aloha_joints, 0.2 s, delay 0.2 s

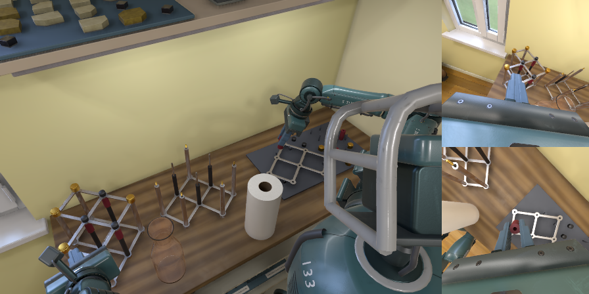R joints 96 102 -94 114 -87 75 -14, 360 -466 195, 27 13 -96, 44 -90 1, 18. L joints 87 67 -81 124 50 -50 -129, 537 205 317, 82 -30 -49, -34 -94 1, 0. Torso joints 325. Base. Camera 123 308 906, 38 -62 -69, -85 -52 -1
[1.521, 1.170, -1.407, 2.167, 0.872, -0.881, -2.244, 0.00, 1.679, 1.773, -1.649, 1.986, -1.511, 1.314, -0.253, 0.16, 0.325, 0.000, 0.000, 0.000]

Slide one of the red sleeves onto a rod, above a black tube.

[1.520, 1.171, -1.407, 2.167, 0.872, -0.879, -2.244, 0.00, 1.675, 1.503, -1.575, 2.008, -1.540, 1.357, 0.049, 0.09, 0.325, 0.000, 0.000, 0.000]
